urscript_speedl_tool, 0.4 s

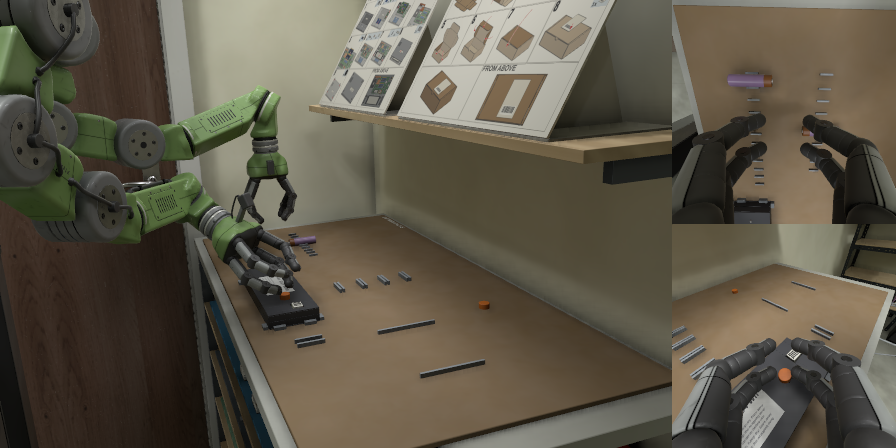R -107 345 991, 74 49 -46, -53 -1 -85, 16, tips 19 -16 146, 18 16 147, -18 16 147, -18 -17 147. L -172 335 1406, 0 100 0, 95 0 31, 40, tips 18 28 146, 18 -28 147, -18 -28 147, -18 28 146. Base. Camera 1279, -1 25 97, 100 5 0

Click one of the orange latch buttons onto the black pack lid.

speedl(in_tool([0.000, 0.000, 0.000, 0.00, 0.00, 0.00]), a=5) # right
rq_move(255) # right
set_thumb([0.000, 0.015, 0.000]) # right
set_index([0.000, -0.017, 0.000]) # right
set_middle([0.000, -0.017, 0.000]) # right
set_ring([0.000, 0.015, 0.000]) # right
speedl(in_tool([0.000, 0.000, 0.000, 0.00, 0.00, 0.00]), a=5) # left
rq_move(174) # left
set_thumb([0.000, 0.000, 0.000]) # left
set_index([0.000, 0.000, 0.000]) # left
set_middle([0.000, 0.000, 0.000]) # left
set_ring([0.000, 0.000, 0.000]) # left
set_base([0.000, 0.000, 0.000])
